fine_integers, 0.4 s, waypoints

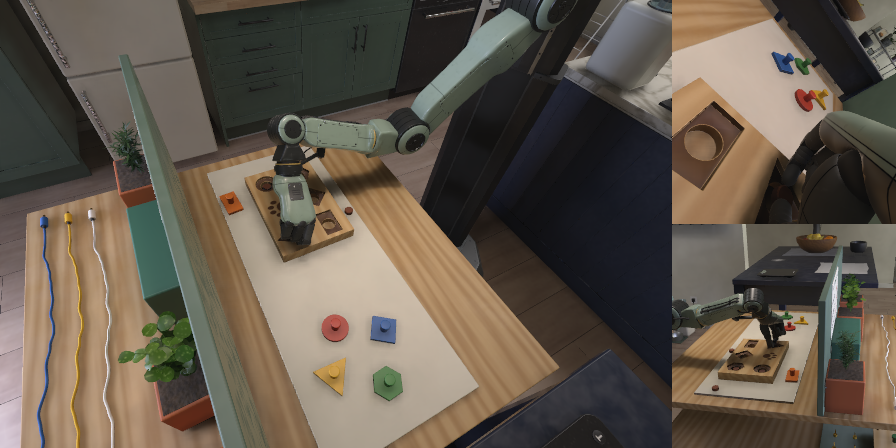R 684 -247 39, 19 -12 -97, 54 84 0, 8, tips 22 35 129, 24 73 131, 8 52 82, -14 49 73. Base. Camera 1073 103 748, -54 -32 -78, -57 82 6
68354,-24717,3940,8142,28047,-884,804,2238,3526,12923,2388,7253,13077,812,5226,8217,-1360,4940,7319,0,0,0

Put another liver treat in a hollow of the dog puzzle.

68467,-24745,4351,8142,28043,-885,934,2238,3476,12873,2388,7353,13077,806,5224,8284,-1361,4950,7339,10,0,7
